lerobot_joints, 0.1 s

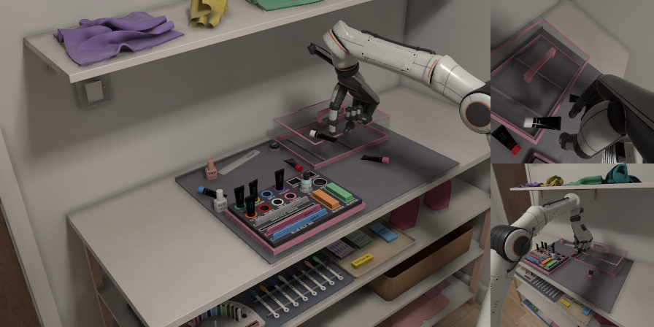R joints 14 32 54 -57 119 59, 677 -196 145, 16 30 -94, -39 -85 -34, 20, tips 21 37 177, 22 95 178, 9 61 105, -14 57 94, -30 56 84. Torso joints 297. Base. Camera 153 1184 931, 45 -72 -52, -86 -51 -5
{"j1.pos": 14.0, "j2.pos": 31.8, "j3.pos": 54.0, "j4.pos": -57.0, "j5.pos": 118.6, "j6.pos": 59.5, "grip.pos": 15, "thumb_x.pos": 21.3, "thumb_y.pos": 37.1, "thumb_z.pos": 176.6, "index_x.pos": 21.6, "index_y.pos": 95.4, "index_z.pos": 178.2, "middle_x.pos": 9.2, "middle_y.pos": 61.3, "middle_z.pos": 105.0, "ring_x.pos": -14.0, "ring_y.pos": 57.1, "ring_z.pos": 93.7, "little_x.pos": -30.0, "little_y.pos": 55.8, "little_z.pos": 84.4, "t1.pos": 296.5, "forward.pos": 0.0, "left.pos": 0.0, "turn_left.pos": 0.0}

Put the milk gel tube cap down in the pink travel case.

{"j1.pos": 19.2, "j2.pos": 27.6, "j3.pos": 61.0, "j4.pos": -41.7, "j5.pos": 112.9, "j6.pos": 71.8, "grip.pos": 14, "thumb_x.pos": 21.4, "thumb_y.pos": 37.8, "thumb_z.pos": 176.6, "index_x.pos": 21.4, "index_y.pos": 94.8, "index_z.pos": 178.1, "middle_x.pos": 9.1, "middle_y.pos": 61.1, "middle_z.pos": 104.6, "ring_x.pos": -14.0, "ring_y.pos": 57.3, "ring_z.pos": 93.4, "little_x.pos": -30.2, "little_y.pos": 55.7, "little_z.pos": 83.8, "t1.pos": 296.5, "forward.pos": -0.1, "left.pos": 0.0, "turn_left.pos": 0.0}
